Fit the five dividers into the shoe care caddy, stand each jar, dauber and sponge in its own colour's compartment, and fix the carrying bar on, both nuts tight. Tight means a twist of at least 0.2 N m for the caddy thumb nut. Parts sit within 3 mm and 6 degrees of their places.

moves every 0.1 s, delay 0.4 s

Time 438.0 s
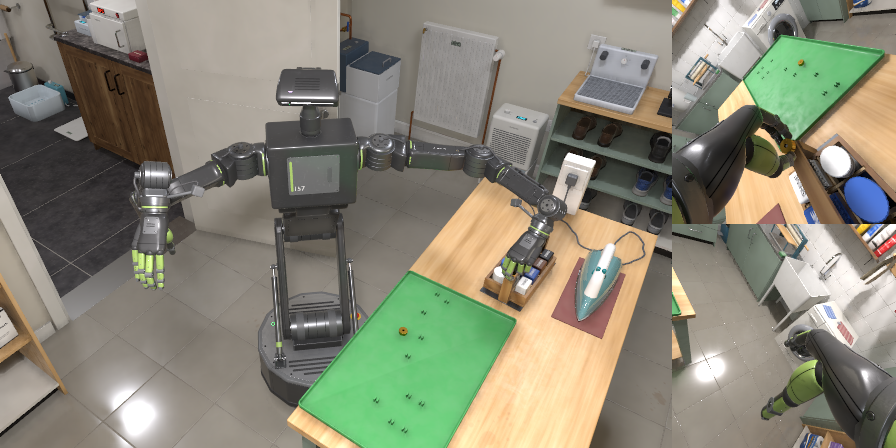C540 R398722479500600500497500400096t515488623i521606624m504606625r487607622l472604602e368725550 L632778535499600499586501552018t516469623i524435625m505437625r490458556l478458551e612730605

L499498502500496500500t501502500i500496500m500497500r500501500
L499498501500487500500t501504500i500495500m500496500
L499498502501473500500
L499498502501457501500t500502500m500498500r500500501l500501501
L499497502500449501500t499502500m501498500r500502503l500501503
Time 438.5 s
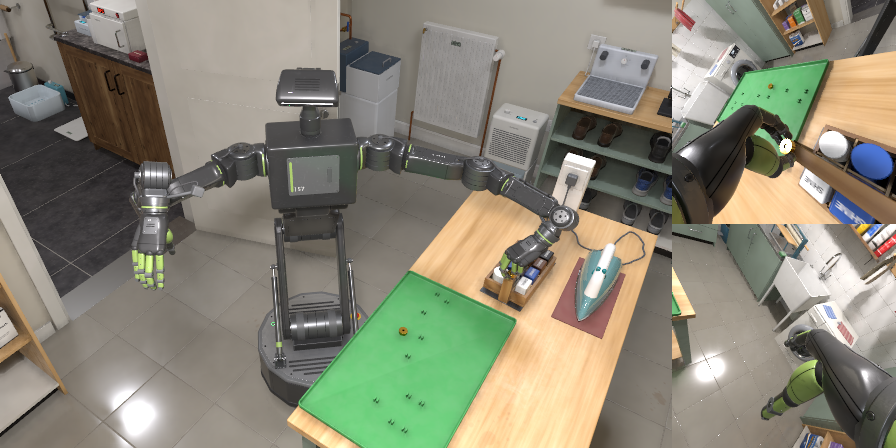C540 R398722479500600500497500400096t515488623i521606624m504606625r487607622l472604602e368725550 L632778535499600499595501531021t516470624i524434626m505435625r490458556l478458551e610729596

L499497501500449501500t499502500r500501506l500501503
L498498501500452501500r500501504l501501506
L498498500500456501500r500500503l501501504
L498498500500460500500t500501501r500500502l500500503
L498498500500462500500r500500502l500500502
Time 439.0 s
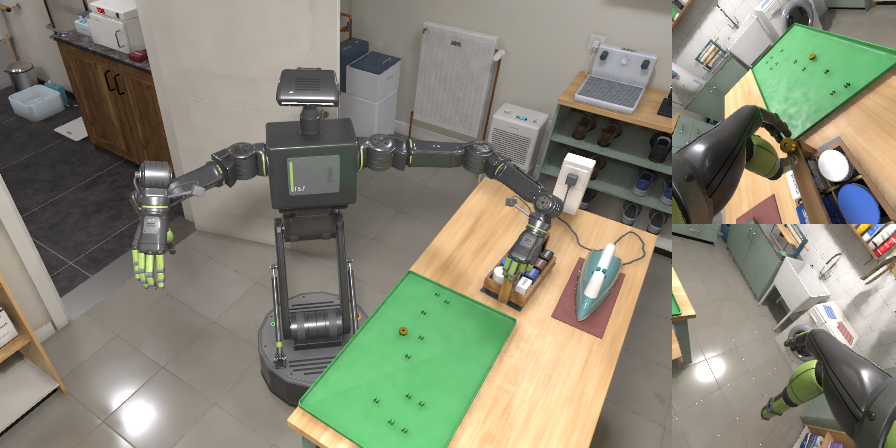C540 R398722480500600500497500400096t515488623i521606624m504606625r487607622l472604602e368725550 L632778535499600501555500583028t516474624i524431625m506431625r490460558l478459553e613728617

L498499501500462501500r500500502
L498499501500462501500m500499501r500500502
L499499501500460500500r500500502l500500501
L500498500500458500500
L499499499500455500500l500501501
